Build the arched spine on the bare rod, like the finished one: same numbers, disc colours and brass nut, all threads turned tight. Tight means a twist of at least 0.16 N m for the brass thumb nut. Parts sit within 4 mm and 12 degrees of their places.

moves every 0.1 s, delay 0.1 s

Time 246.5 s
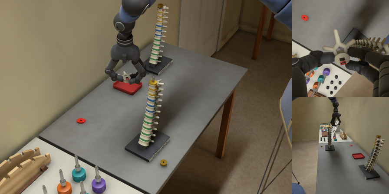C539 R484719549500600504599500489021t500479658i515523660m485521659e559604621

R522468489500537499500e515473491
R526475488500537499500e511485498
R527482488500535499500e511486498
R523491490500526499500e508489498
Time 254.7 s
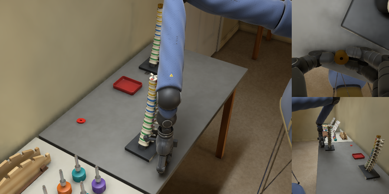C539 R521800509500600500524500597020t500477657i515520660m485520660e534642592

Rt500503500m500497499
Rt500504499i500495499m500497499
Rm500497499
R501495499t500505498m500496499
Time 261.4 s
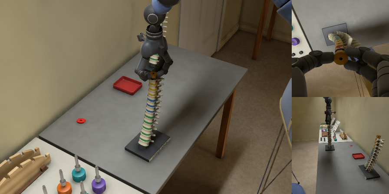C539 R510712545500600500584500554018t500477659i515517659m485518659e573592630

R502499499500547500500
R502499499500548500500e494511505
R501499499500548500500
R502499499499548500500e495512506
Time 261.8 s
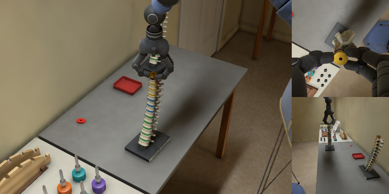C539 R510712546500600500599500484018t500477659i515517659m485518659e571597632

R502498499499548500500
R502499499500547500500
R502499499500547500500e495511504
R501498499500548500500
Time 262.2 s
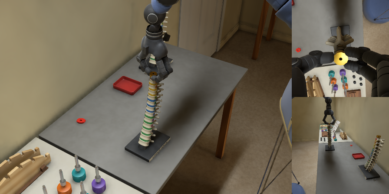C539 R510713546500600500563500422018t500477659i515517659m485518659e569602635

R501499499500548500500e496510504
R501499499500547501500
R502499499500547501500
R501499499499546500500i500497499m500496498e496510504
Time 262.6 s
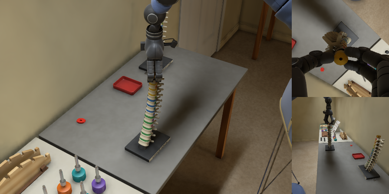C539 R510713546500600500495500400018t500477659i515517659m485518659e567605636

R501499498499545500500e501498500
R502499499500545500500e503493498
R501498499500546500500e500500500
R501499499500547500500
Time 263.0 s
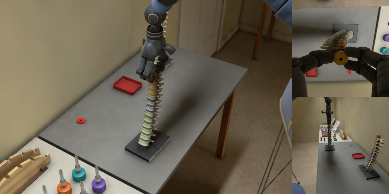C539 R510713546500600500432500427017t500478659i515517659m485519659e567605636

R501499499499548500500e497510505
R501499499499542501500
R501499499500523501500
R501499499500507500500
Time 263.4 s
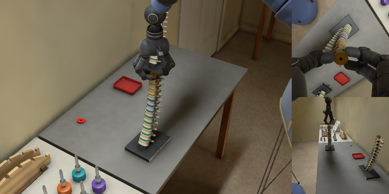C539 R510713546500600499401500488017t500478659i515517660m485518659e566608638

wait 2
Rt500503498i500498499m500497499
Rt500501500i500499500m500499500
Rt500499500i500501500m500501500
Rt500498500i500503500m500503500
Rt500497500
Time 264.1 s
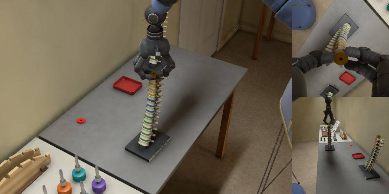C539 R510713546500600499400500494019t500477659i515518660m485519659e566608638

hold
Ri500501500
Rt500500499
R501498499500494500500t500497500i500505500m500504500
R501498499501476500500t500498500i500505500
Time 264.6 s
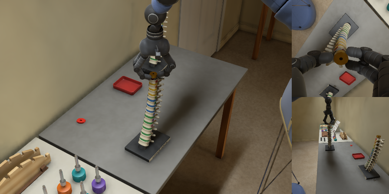C539 R510713546500600499400500494024t500474659i515520660m485521659e566608638

R501499499501461500500e502493497
R501499498500455500500
R501499499500454500500i500501500e503494498
R501499500501454500500m500501501
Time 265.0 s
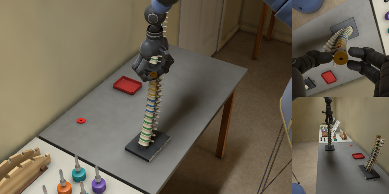C539 R510713546500600500416500446030t500473659i515525660m485525659e567606637

R501498499501454500500e503492496
R501499498500453500500
R501498498500453500500e504492497
R500499499501452500500
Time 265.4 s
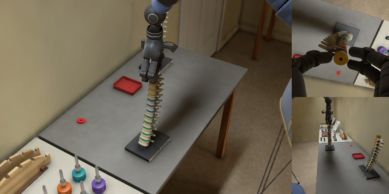C539 R510713546500600500472500404031t500472659i515526660m485526660e569602635

R500498499501451500500e503491495
R501499499501452500500
R501498499500452500500e504491496
R501499499500452500500
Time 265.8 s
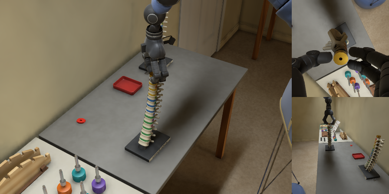C539 R510713546500600500544500410031t500472659i515526660m485526660e570597633

R501499498500452500500e504491494
R501499498501452500500
R501498498501452500500
R501499499500452500500e504491494
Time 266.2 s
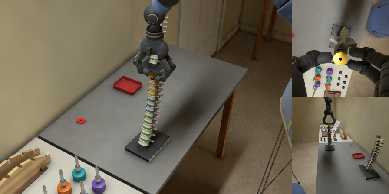C539 R510713546500600500593500463031t500472659i515526660m485526660e572592630

R501498499500452500500
R501498499500452500500
R501499498500452500500e505491493
R501499498501451500500
